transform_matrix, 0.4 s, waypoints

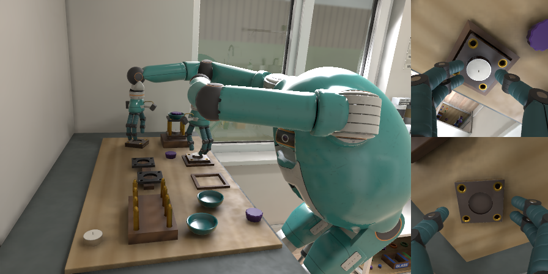R 624 -374 64, -1 -1 -100, 31 95 -1, 86, tips 0 -52 146, 12 51 147, -12 51 147. L 395 -184 61, 0 1 -100, 59 -81 -1, 42, tips 0 30 146, 12 -29 147, -12 -29 147. Base. Camera 527 839 407, -15 -95 -28, -99 14 5
right matrix: -0.949 0.315 -0.008 0.624 0.315 0.949 -0.008 -0.374 0.005 -0.010 -1.000 0.064; gripper: 0.086; thumb: 0.000 -0.052 0.146; index: 0.012 0.051 0.147; middle: -0.012 0.051 0.147
left matrix: 0.805 0.593 -0.002 0.395 0.593 -0.805 0.005 -0.184 0.001 -0.005 -1.000 0.061; gripper: 0.042; thumb: 0.000 0.030 0.146; index: 0.012 -0.029 0.147; middle: -0.012 -0.029 0.147
base: 0.000 0.000 0.000

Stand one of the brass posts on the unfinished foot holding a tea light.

right gripper: 0.087
left matrix: 0.733 0.679 -0.023 0.433 0.680 -0.733 0.033 -0.090 0.005 -0.040 -0.999 0.094; gripper: 0.034; thumb: 0.000 0.026 0.145; index: 0.012 -0.025 0.147; middle: -0.012 -0.025 0.147
